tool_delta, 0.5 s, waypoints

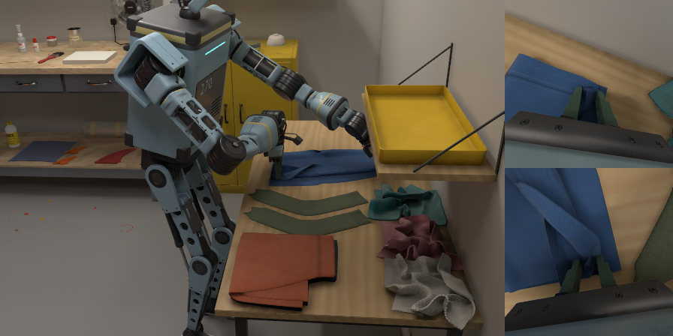R 64 891 1737, 9 100 -1, -11 0 -99, 29. L 480 891 1789, 64 77 2, 3 0 -100, 27. Base. Camera 1717, -2 45 89, 100 4 0

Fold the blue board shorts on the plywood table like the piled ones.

R500500501500500500496 L500499501500500500498 B500500500
